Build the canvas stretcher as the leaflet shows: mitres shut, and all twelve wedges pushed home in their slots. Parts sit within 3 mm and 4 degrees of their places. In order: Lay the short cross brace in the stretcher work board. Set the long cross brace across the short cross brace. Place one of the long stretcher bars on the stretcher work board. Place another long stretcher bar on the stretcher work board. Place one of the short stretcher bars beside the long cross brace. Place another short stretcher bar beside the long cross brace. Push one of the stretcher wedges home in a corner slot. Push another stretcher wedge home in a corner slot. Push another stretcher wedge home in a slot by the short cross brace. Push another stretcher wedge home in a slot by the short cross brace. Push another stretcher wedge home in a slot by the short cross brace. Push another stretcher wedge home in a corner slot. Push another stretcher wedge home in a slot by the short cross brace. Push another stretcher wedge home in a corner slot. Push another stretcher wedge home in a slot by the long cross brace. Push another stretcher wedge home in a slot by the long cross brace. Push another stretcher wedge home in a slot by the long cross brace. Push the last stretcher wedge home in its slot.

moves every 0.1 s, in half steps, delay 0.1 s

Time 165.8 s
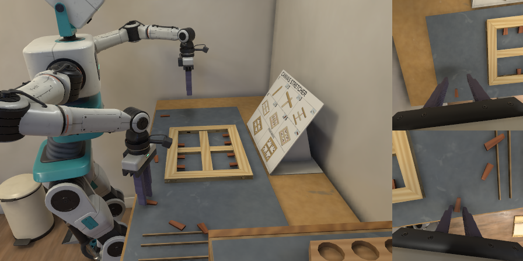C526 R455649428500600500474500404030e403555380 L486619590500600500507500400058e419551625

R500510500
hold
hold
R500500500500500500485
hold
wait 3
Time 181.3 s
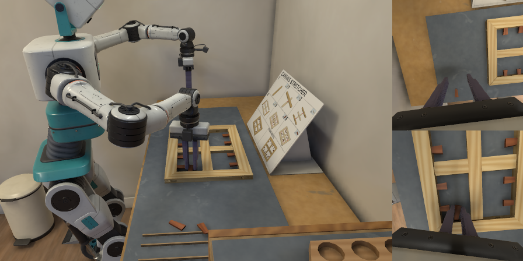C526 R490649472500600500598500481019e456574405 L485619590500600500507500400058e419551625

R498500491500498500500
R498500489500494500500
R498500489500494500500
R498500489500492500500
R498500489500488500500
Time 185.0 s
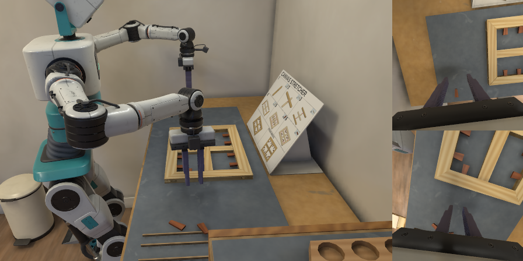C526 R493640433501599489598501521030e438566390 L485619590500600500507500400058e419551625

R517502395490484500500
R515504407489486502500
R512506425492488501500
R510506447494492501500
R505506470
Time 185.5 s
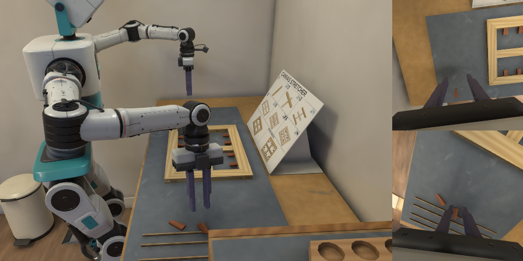C526 R497641407502598480594505534030e430564386 L486619590500600500507500400058e419551625

R502506488498498500500
R501504494
hold
hold
hold
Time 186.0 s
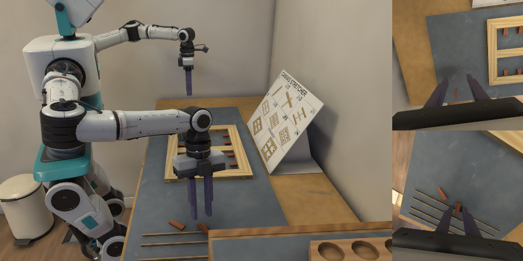C526 R498642402502598479593506536030e429564386 L486619590500600500507500400058e419551625

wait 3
R500506498
R501516496
R501528492
R500534490498500500500
R499528492
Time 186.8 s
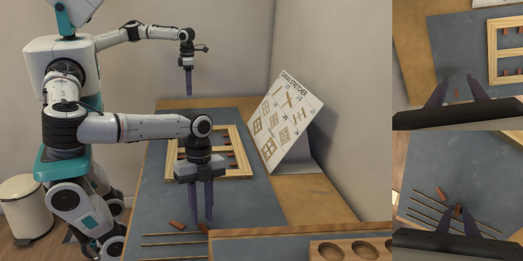C526 R498646401502598478593506536030e429564386 L486619590500600500507500400058e419551625

R501520496
hold
R500502500
hold
hold
R500500500500500500485
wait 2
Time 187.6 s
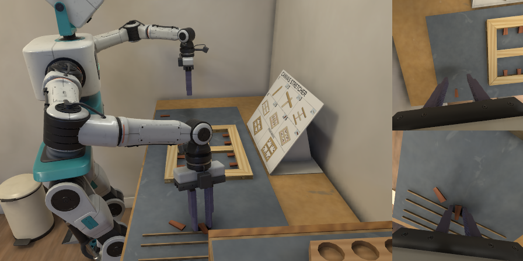C526 R498650400502597478593506536030e430565386 L486619590500600500507500400058e419551625

hold
hold
hold
R500496500
R500488502
R501478508
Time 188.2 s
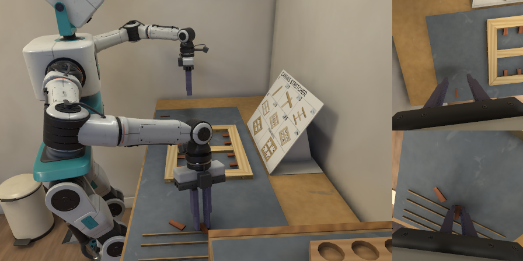C526 R498649400502597478593506536019e430565386 L486619590500600500507500400058e419551625

R501468514
R505466529502502500500
R509468548504502501500
R516476568506502501500
R521488585508504501500
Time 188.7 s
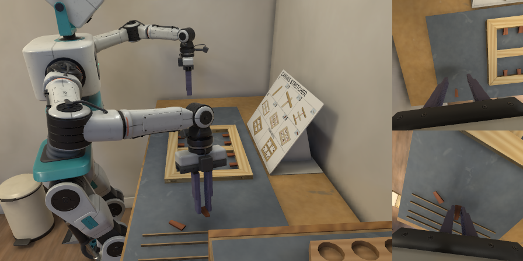C526 R500641409502598480593505535019e432565387 L485619590500600500507500400058e419551625

R525496596508504499500e555508531
R526498602508504499500e558506537
R529498605510504500500e558510541
R528502605510504500500e558514547
R528502605510504500500e554510549
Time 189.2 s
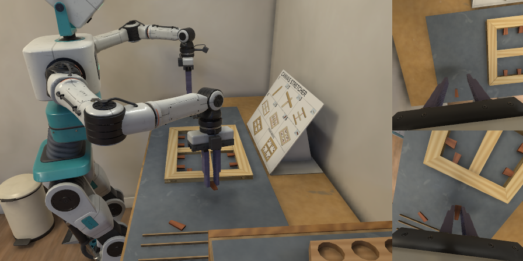C526 R507640437501599488595503532019e447568396 L485619590500600500507500400058e419551625

R527500607510504500500
R528500605508504499500
R527504598508502499500
R523510586508502499500
R516520568508502499500
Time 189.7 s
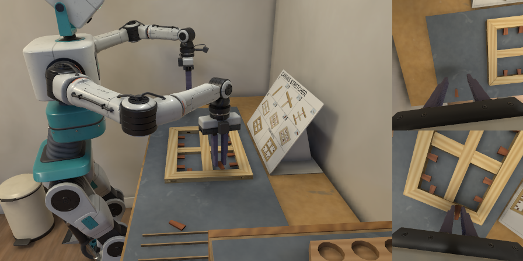C526 R515640465500600496596501529019e462571412 L486619590500600500507500400058e419551625

R512530547506502499500
R506536523
R502536509
R502530502
R500520500
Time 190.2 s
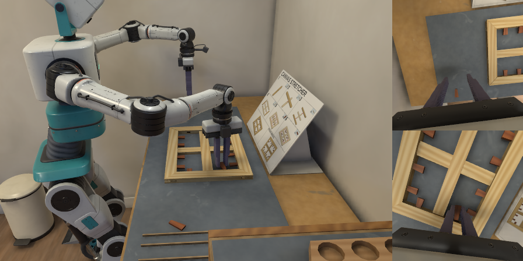C526 R517649474500600499596500528019e466575420 L486619590500600500507500400058e419551625

R500512500
R500506500
hold
hold
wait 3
R504496499500502500509
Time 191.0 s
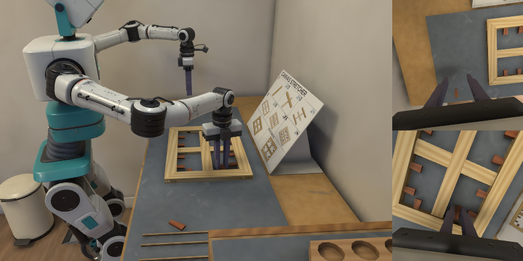C526 R517651474500600499596500528019e466576420 L485619590500600500507500400058e419551625

R508490499
R508490501500502500500
hold
R501498496
R501500494
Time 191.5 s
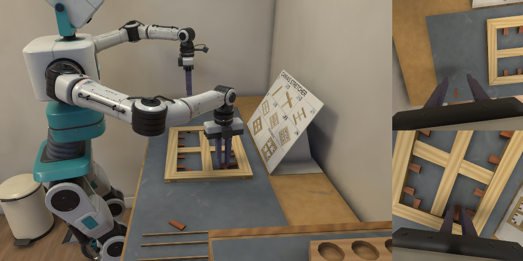C526 R518649474500600499597500526019e467575421 L485619590500600500507500400058e419551625

R501500494500502500500
R501500494
R501500492500502502500
R501500492
R501500492500504500500
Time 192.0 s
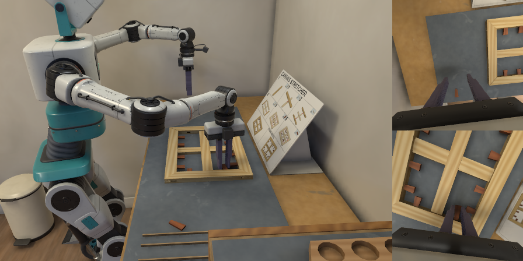C526 R519649472499600499597501525019e466575420 L486619590500600500507500400058e419551625

R502500488500506498500
R504500489500508500500
R504500491500512500500
R505500493500516500500
R505500493500520500500
